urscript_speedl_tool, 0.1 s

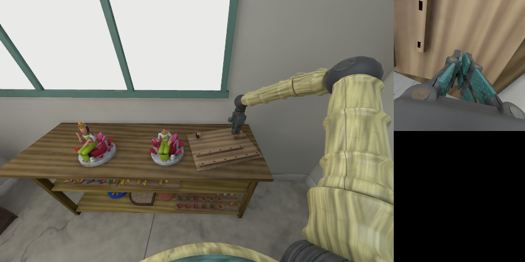R 272 620 789, 1 100 -1, -24 1 97, 5. Base. Head -19 38. Camera 702, 0 61 79, 100 0 0

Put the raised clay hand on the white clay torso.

speedl(in_tool([0.000, 0.000, -0.031, 0.00, 0.00, 0.00]), a=5)
rq_move(255)
set_base([0.000, 0.000, 0.00])
set_head([0.00, 0.00])
